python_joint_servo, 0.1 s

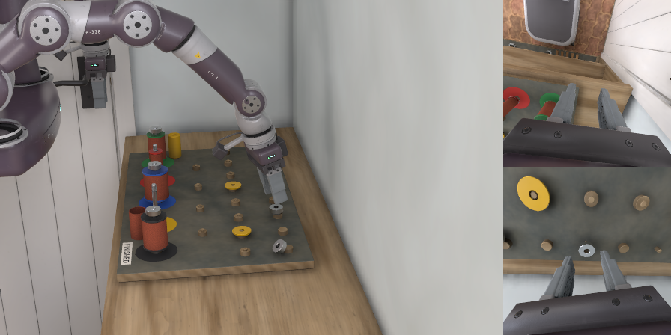R joints -7 51 27 58 4 30 -12, 608 -117 81, 23 6 -97, -26 97 0, 44. L joints 40 -2 35 135 -2 11 -38, 216 319 163, 0 1 -100, 0 100 1, 38. Torso joints 801. Base. Camera 428 -1650 798, 8 92 -39, 100 -10 -2
right.servo_j([-0.115, 0.893, 0.477, 1.014, 0.077, 0.515, -0.212])
right.gripper.move(0.044)
left.servo_j([0.693, -0.028, 0.615, 2.357, -0.028, 0.188, -0.661])
left.gripper.move(0.038)
torso.move(0.801)
base.move(0.000, 0.000, 0.000)

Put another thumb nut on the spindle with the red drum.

right.servo_j([-0.115, 0.921, 0.478, 0.999, 0.078, 0.500, -0.213])
left.servo_j([0.691, -0.028, 0.615, 2.356, -0.029, 0.189, -0.659])
